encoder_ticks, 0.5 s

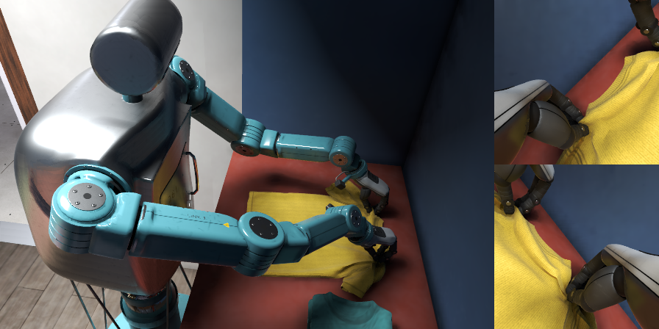R joints 76 -10 -99 38 -139 37 -122, 641 82 23, 13 5 -99, 94 31 14, 0, tips 12 44 123, 19 50 124, 4 53 124. L joints 42 19 -22 72 20 -60 12, 641 258 23, 5 -1 -100, -100 5 -5, 0, tips 17 -43 123, 20 -58 126, 5 -53 124. Torso joints 295. Base. Camera 393 -643 886, -11 77 -63, 99 15 1
2911,1932,923,2476,463,2470,662,0,12,44,123,19,50,124,4,53,124,2527,2269,1803,2870,2278,1363,2187,0,17,-43,123,20,-58,126,5,-53,124,295,0,0,2048

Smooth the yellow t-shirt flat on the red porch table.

2907,1929,917,2470,437,2459,684,16,16,31,125,22,63,126,4,62,125,2537,2265,1802,2852,2280,1370,2182,20,15,-29,124,21,-64,125,4,-64,125,295,0,0,2048
